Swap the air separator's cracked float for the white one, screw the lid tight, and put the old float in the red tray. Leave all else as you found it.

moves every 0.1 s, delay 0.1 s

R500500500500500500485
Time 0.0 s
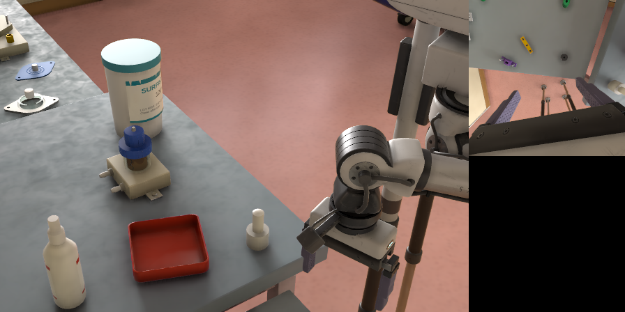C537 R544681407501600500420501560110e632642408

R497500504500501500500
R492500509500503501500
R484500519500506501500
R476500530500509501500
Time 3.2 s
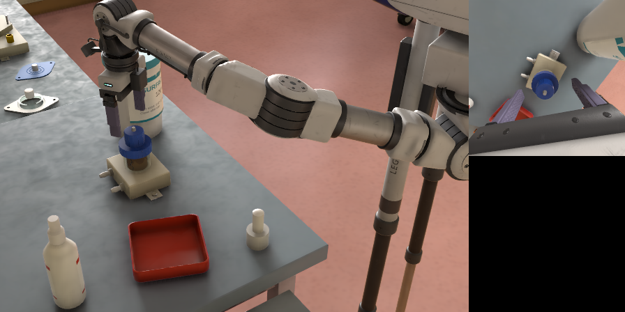C537 R448682520500600500533500594095e524645476

hold
hold
R503505496500501500488
R506512492500503500500
R506522491500504500500
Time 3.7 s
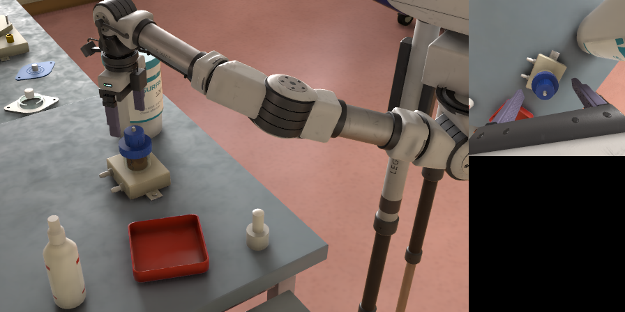C537 R448684519500600500534500594095e524646472

R504528494500505500500
R502527497500504500500
R501521499501503500500
R500512500
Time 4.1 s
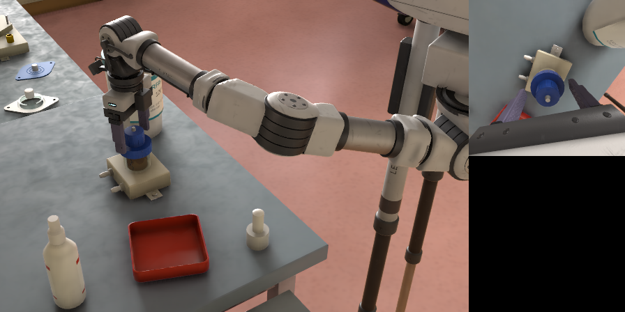C537 R450693517500600500539500592083e524649467

R500506500500501500479
hold
hold
R500501499500500500492
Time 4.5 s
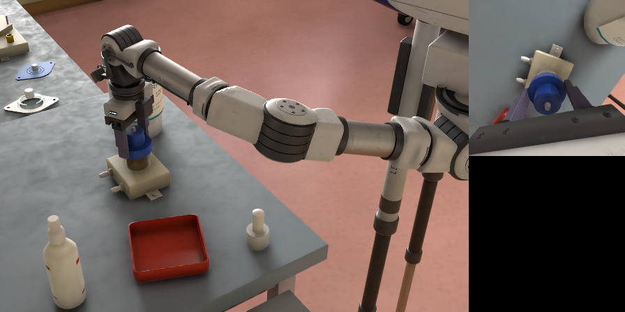C537 R450696517500600501541499591067e524651466

hold
hold
R500501500500487500504
R500501500500472500500
R500501500500457499500
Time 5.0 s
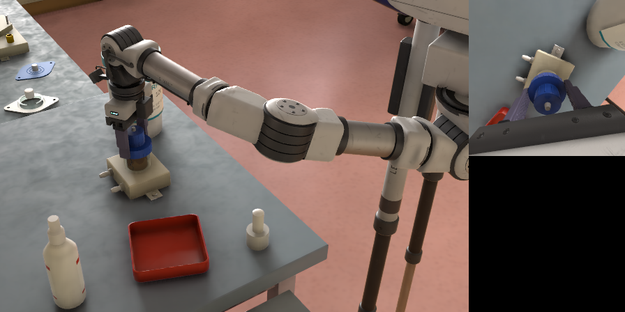C537 R450696517500600500525500597066e524651466

R500501500500447499500
R500501500500441499500e502493501
R500501501500440499500
R500501501500441498500
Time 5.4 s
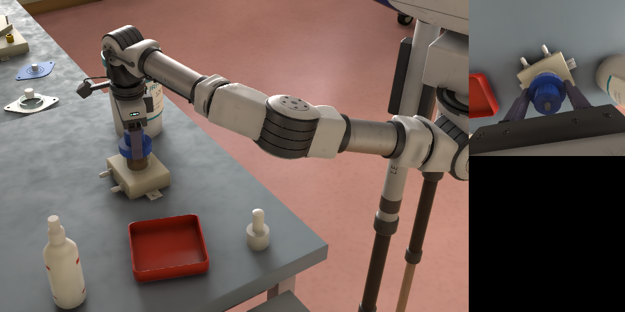C537 R450696516499600500449500586067e525648466

R500501502501441498500
R500501502501441498500
R499501503501441499500
R499501503501441499500
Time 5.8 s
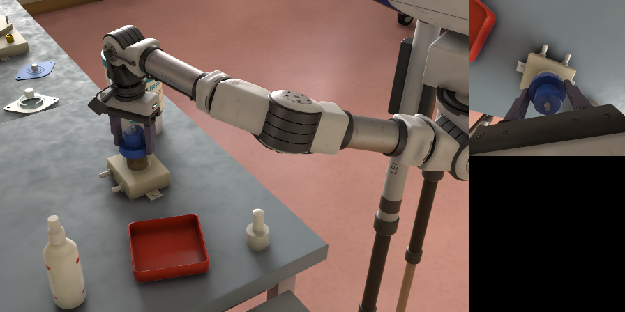C537 R450696516499600499402499520067e525646466

R498501504501441499500
R497501504501441498500e502493507
R497501504502441499500
R496501504502441499500
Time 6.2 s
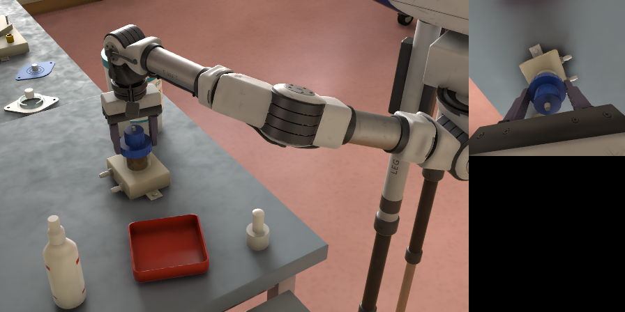C537 R451696516499600499414499449067e526644467

R496501504502441499500
R495501503502441499500
R495501503502441499500
R494501502502441500500e499501503
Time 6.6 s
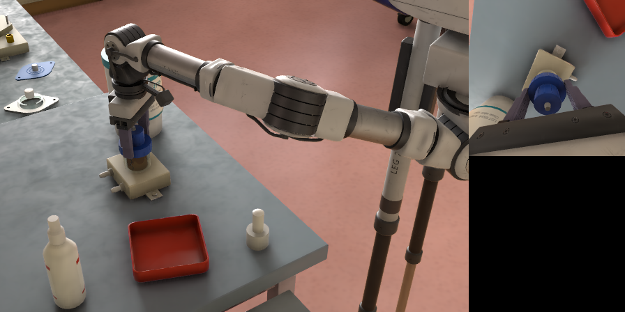C537 R451696517500600498490498401067e527640469

R494501502502441500500e500502501
R494501501502440500500e500501501
R494501501502440501500e499504498
R494501500502441501500
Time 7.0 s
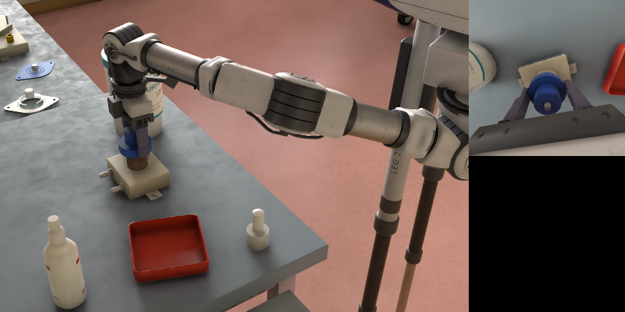C537 R451696517501600498567498426067e527640469

R495501500502441501500
R495501499501441501500e501499499
R496501499501440501500e500502497
R496501499501440501500
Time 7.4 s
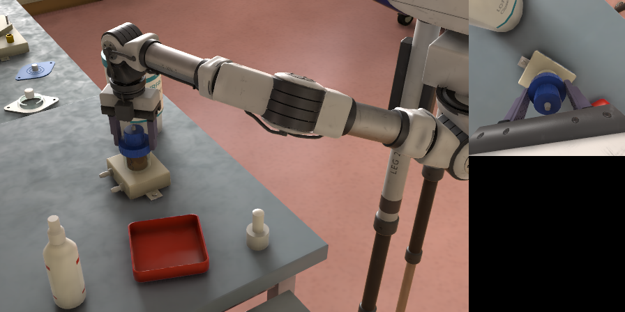C537 R451696517501600500600499500067e526640470

R497502499500442501500
R498502499500451501500
R498502499500463501512
R499502499500479501500
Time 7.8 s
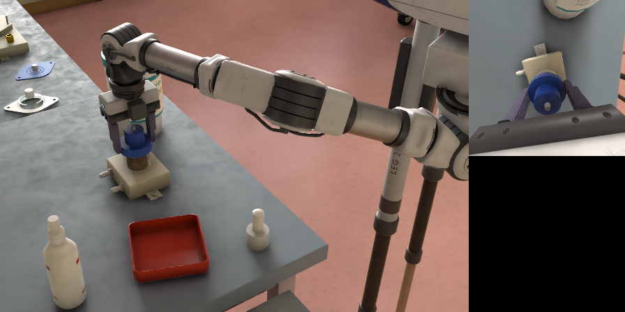C537 R450695517501600500577500564067e527638470

R499502499
hold
R499501499500500501500
hold
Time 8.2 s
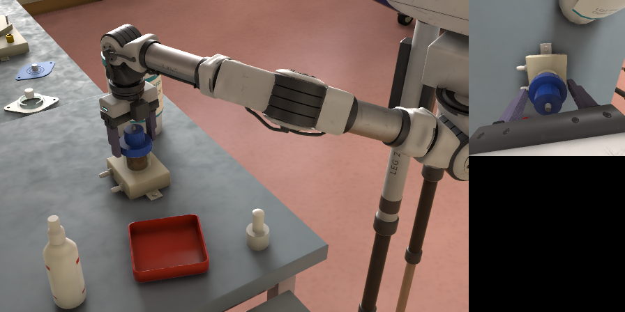C537 R450696517500600500572500569079e527638470

R500499500500500500500
hold
hold
R500500500500515500500
R500500500500532500500
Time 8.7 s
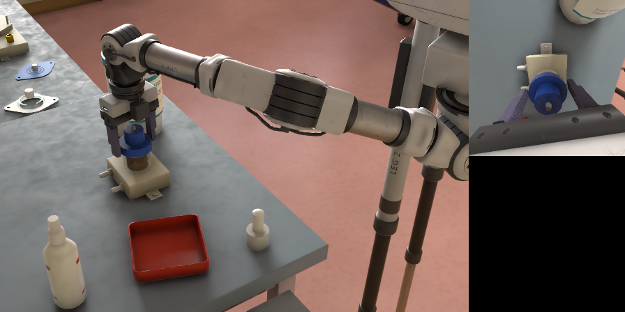C537 R450696517500600500573500568079e527638470

R500500500500546501500
R500500500500554501500
R500500500500558501500
R500500501500559501500
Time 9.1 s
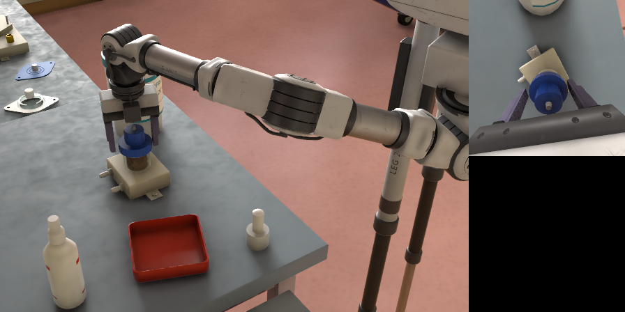C537 R450696517500600500598500518079e527640469

R500500500500559501500
R500500500500559501500
R500500500500559500500
R500500500500558501500
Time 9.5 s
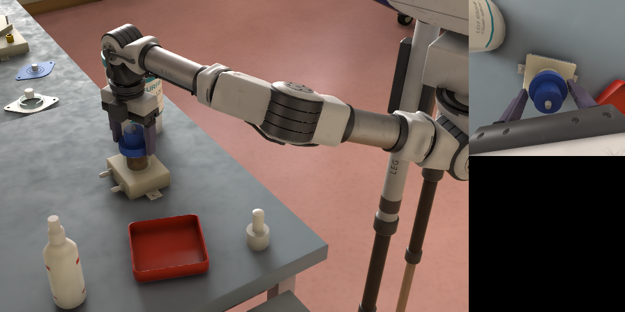C537 R450696517500600500579500439079e526643468

R500500500500558501500
R500500500500559501500
R500500500499559501500
R500500500499559501500
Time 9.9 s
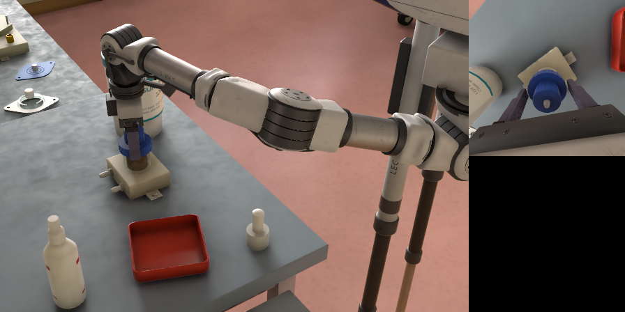C537 R450696517500600500498500400079e525647467

R500500500500559501500
R500500500500559500500
R500500499500559500500
R500500500500559501500
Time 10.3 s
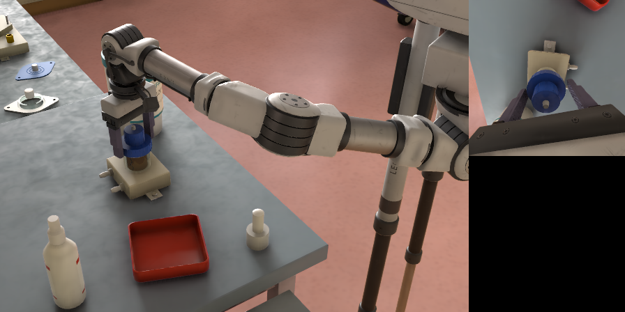C537 R450696517500600500424500435079e524649467

R500500500500558501500
R500500500500558501500
R499500500500559500500
R500500500500559500500
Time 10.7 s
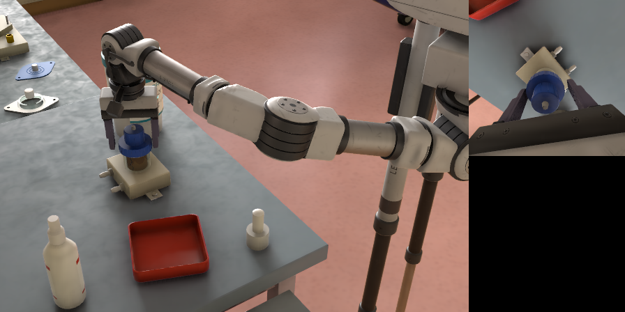C537 R450696517500600500401500512079e524651466

R500500500500559501500
R500500500500559501500
R500500500500559501500
R500500500500559501500
